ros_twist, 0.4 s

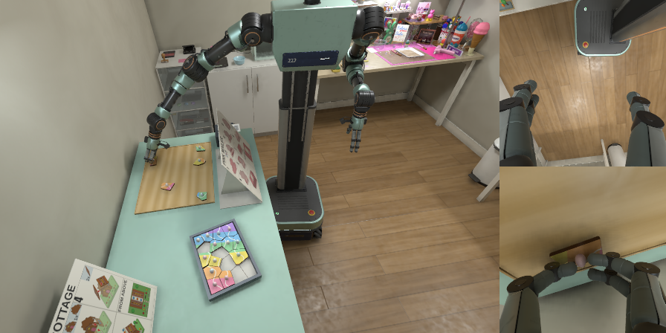R 207 -808 23, 16 -36 -92, 98 -2 18, 13, tips 0 -16 130, 12 14 131, -12 14 131. L 173 242 85, 0 -3 -100, -100 7 0, 126, tips 0 75 145, 12 -74 147, -12 -74 147. Base. Camera 1228 -217 930, -72 -5 -69, -1 100 -5

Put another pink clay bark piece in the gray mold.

right_twist: {linear: {x: 0.000, y: 0.001, z: -0.007}, angular: {x: 0.00, y: 0.00, z: 0.00}}
right_gripper: {position: 0.001}
right_thumb: {thumb_x: 0.000, thumb_y: 0.009, thumb_z: 0.000}
right_index: {index_x: 0.000, index_y: -0.013, index_z: 0.000}
right_middle: {middle_x: 0.000, middle_y: -0.014, middle_z: 0.000}
left_twist: {linear: {x: 0.000, y: 0.000, z: 0.000}, angular: {x: 0.00, y: 0.00, z: 0.00}}
left_gripper: {position: 0.126}
left_thumb: {thumb_x: 0.000, thumb_y: 0.000, thumb_z: 0.000}
left_index: {index_x: 0.000, index_y: 0.000, index_z: 0.000}
left_middle: {middle_x: 0.000, middle_y: 0.000, middle_z: 0.000}
cmd_vel: {linear: {x: 0.000, y: 0.000}, angular: {z: 0.000}}
